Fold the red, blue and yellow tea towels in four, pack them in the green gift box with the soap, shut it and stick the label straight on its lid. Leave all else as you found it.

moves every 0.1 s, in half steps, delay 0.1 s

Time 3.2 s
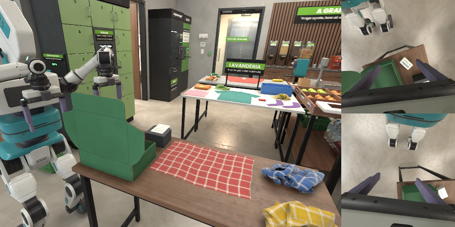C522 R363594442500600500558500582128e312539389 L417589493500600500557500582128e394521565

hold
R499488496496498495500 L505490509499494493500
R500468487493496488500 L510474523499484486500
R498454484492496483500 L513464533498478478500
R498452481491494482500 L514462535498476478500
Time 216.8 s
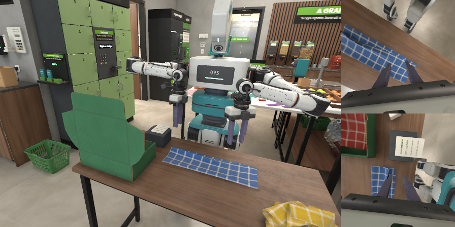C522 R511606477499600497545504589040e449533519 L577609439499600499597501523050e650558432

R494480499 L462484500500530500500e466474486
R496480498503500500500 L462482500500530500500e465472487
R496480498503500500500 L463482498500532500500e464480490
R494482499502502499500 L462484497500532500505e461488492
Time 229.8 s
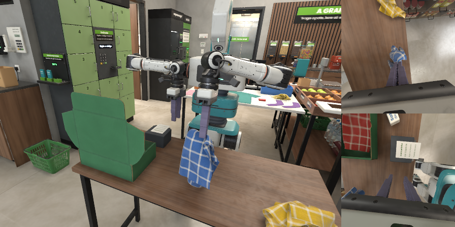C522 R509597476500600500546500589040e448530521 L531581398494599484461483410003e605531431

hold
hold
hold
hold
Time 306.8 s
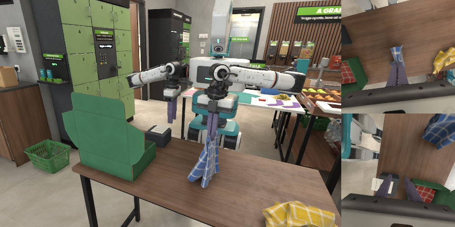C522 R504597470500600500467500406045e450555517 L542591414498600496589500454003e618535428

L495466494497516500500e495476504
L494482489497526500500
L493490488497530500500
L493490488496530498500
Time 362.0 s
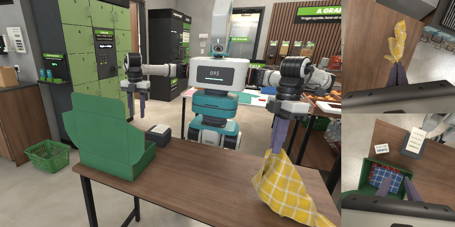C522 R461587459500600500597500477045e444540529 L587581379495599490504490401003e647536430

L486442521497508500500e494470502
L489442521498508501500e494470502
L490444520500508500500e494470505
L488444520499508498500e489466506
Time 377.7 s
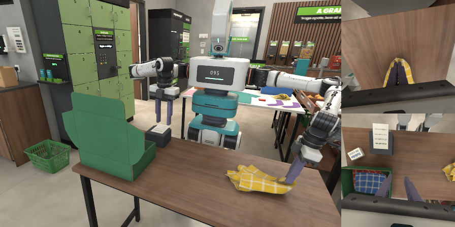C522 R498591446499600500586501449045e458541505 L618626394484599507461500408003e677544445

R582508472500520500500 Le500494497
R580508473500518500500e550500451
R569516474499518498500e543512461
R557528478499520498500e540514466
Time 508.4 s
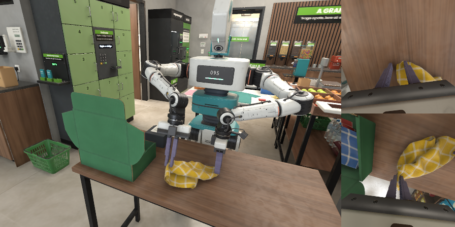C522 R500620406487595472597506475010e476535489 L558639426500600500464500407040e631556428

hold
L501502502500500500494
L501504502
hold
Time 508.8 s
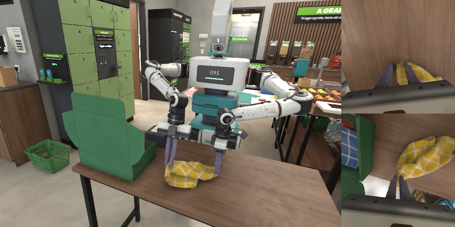C522 R500620406487595472597506475010e476535489 L558639426499600499464499407035e632556428

hold
L501504502502500499494
hold
L502504503500500500495
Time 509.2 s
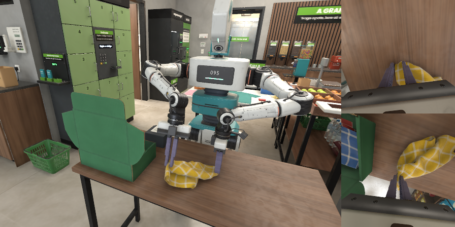C522 R500620406487595472597506475010e476535489 L558639426500600500464499407028e631556428

hold
L504506505502500499494
hold
L502504506503500500493
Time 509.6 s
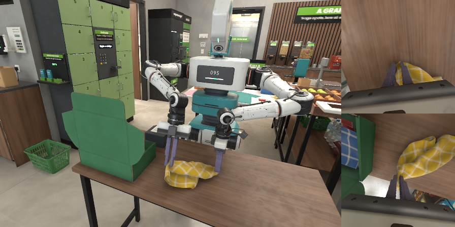C522 R501620406487595472597506475010e476535489 L558639426500600499463499407018e632556428

hold
L504506505502500499497
L504506505
L504506505500500500495
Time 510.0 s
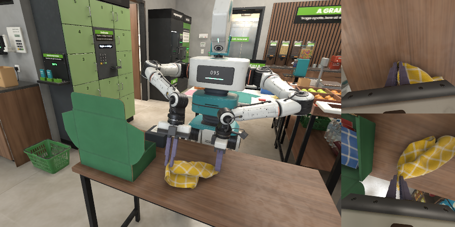C522 R500620406487595472597506475010e476535489 L558639427499600500463499407007e632556428

L504506505
L504506505
L502506506
L502506506
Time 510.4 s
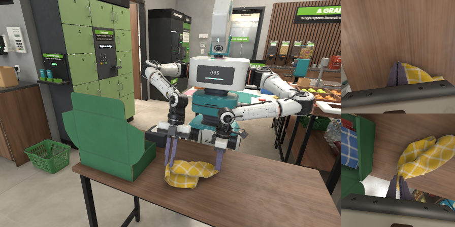C522 R500620406487595472597506475010e476535489 L558639427499600499463499407002e633556428

L504506505502500499500
hold
L502504503
hold
L501506502
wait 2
R502490499499502498500 L503490498
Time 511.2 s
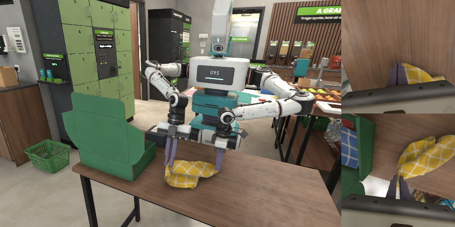C522 R501619406487595472597506475010e476535489 L559639428499600499464499407002e633556428

R502480499498506497500 L506474495499500498500
R502474499499506498500 L505466491497500500500
R503474500499506498500 L505464491
R503474500499506498500 L507464492498500501500
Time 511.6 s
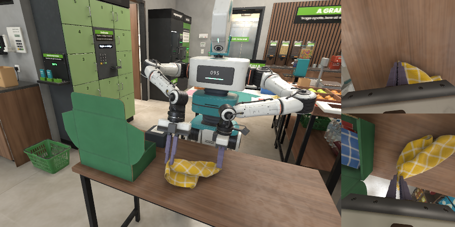C522 R501615406488595471596504472010e475533490 L560634427499600498464498407002e634553428

R502474499498508497500 L505462491
R506464498498514494500e504476502 L509454483497500500500
R508452497498518494500 L515444473496498501500
R509448495498520494500 L519438470494498502500
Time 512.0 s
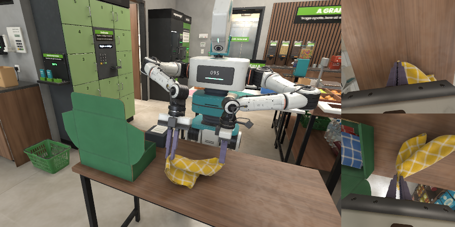C522 R502608406488595471593500463010e475528491 L562624423499600496464496407002e638548428

R509448495496522495500 L519438470496498501500
R509448495495522494500e504486499 L518438468496496501500e522466503
R509448495497522492500e508476501 L519438470494496502500e522466508
R508450497498522494500e512470503 L519436470494498502500e522470506
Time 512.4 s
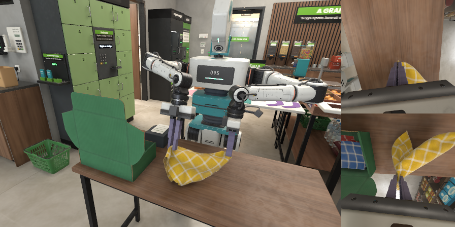C522 R504596405488595470586495449010e477524491 L566610416497600492466492406002e643541428

R510448497496520495500e512472503 L518438471497498502500e519474505
R510450497496520495500e511476504 L517438469496498501500
R508450497497522492500e511478501 L517438469494496502500
R508454497497520492500 L515444468494496502500
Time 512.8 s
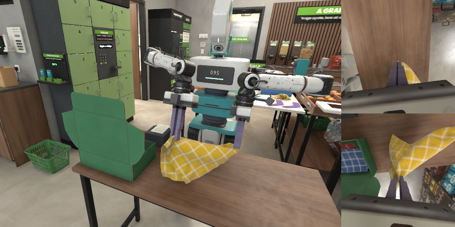C522 R506586404487594470577490437010e479519491 L569598411496599489467489406002e646537429

R509458495496518495500 L511450466494498502500
R511460494496518495500 L510452464494498502500
R511460494495518494500 L508450465495496504500
R509460498495518494500 L510450467495496504500
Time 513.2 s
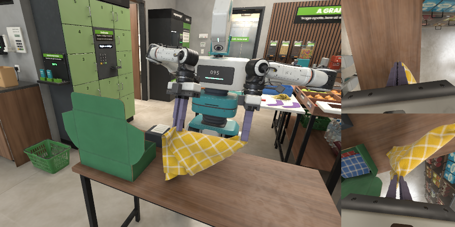C522 R508576403487594469566485427010e482515491 L572586403494599485470484406002e648532430

R509460498495518497500 L510452467494498502500
R509458495496518495500 L511452466496498501500
R509460495496518495500 L510450464494498502500
R509460495495520494500e520478502 L508452465494496502500
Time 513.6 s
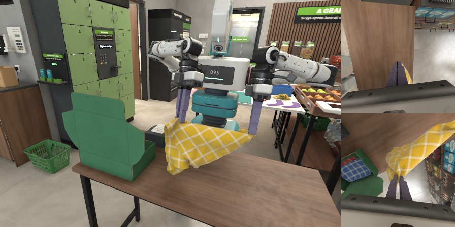C522 R510567403487594468555480419010e485512491 L575575396492598482472481406002e648529431

R509460495495518494500 L508452468494496502500
R505462496495514497500 L503452475494498502500
R502466499496512498500 L500454480494498502500e494476505
R500468500496512498500 L498456484494496502500e494476505
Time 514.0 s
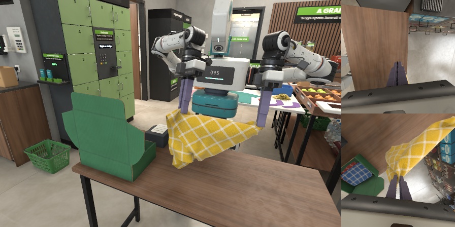C522 R512559402486593466542475413010e489508491 L576564389491597478475476406002e647525432

R500466500495512497500 L496456485494496505500e492480503
R502466499495510497500 L496456485494498505500
R503468500496510498500 L498458484494498502500
R501480502 L498474491496498501500
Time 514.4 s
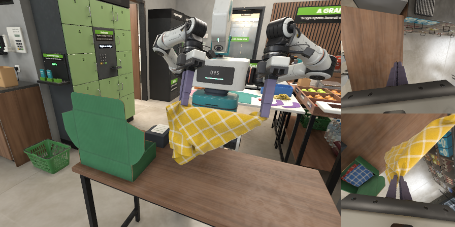C522 R512550402485592464533470410010e491504492 L575553385488596473478471407002e644519433

R500496500499502498500
hold
hold
R500500500
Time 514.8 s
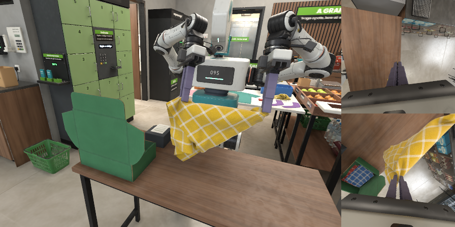C522 R512549402485592464531469410010e491504493 L575551384488595472478470407002e644519433

hold
hold
hold
hold
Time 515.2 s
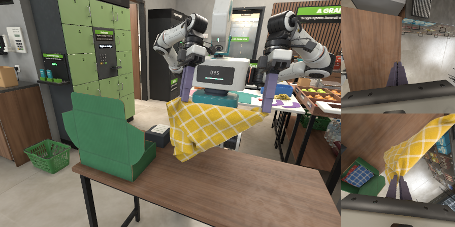C522 R512549402485592464531469410010e491504493 L575551384488595472478470407002e644519433

hold
hold
hold
R502512503 L500496503
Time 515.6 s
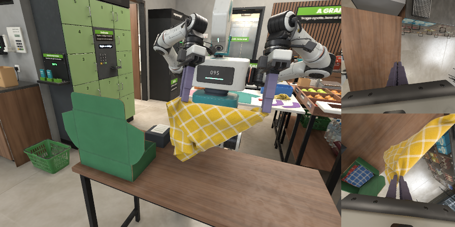C522 R512549402485592464531469410010e491504493 L575551384488595472478470407002e644519433

R502526506503502500500 L499492506
R501532507 L498492507502500499500
R503532508503502498500 L496494508
R503530508503502498500 L496492508
